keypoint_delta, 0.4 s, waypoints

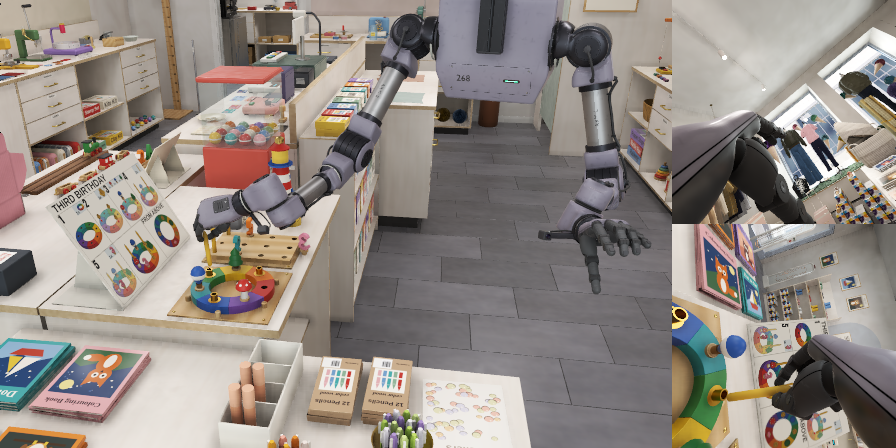R -332 643 1373, -41 76 51, -89 -19 -42, 0, tips 15 37 125, 21 59 126, 5 44 70, -11 41 62, -27 39 56. L 476 510 939, -8 45 -89, 3 89 45, 96, tips 15 12 123, 26 -105 124, 5 -106 125, -16 -106 122, -40 -102 103. Base. Camera 779, 0 41 91, 100 1 0

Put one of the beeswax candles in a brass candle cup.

R500502500499501500499501500t501505499i500495499r500500500l500500500 L500500500 B500500500
